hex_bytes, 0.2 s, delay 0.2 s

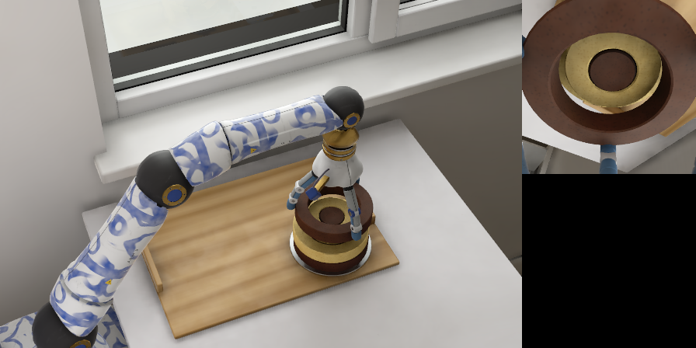R 133 1247 1111, 0 100 1, -46 -1 89, 142, tips 0 -79 148, 72 41 146, -68 38 147. Base. Camera 1379, -1 72 69, 100 1 0

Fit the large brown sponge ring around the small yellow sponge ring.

8097F989180080080015B8008008008108028017E98047F8800800800
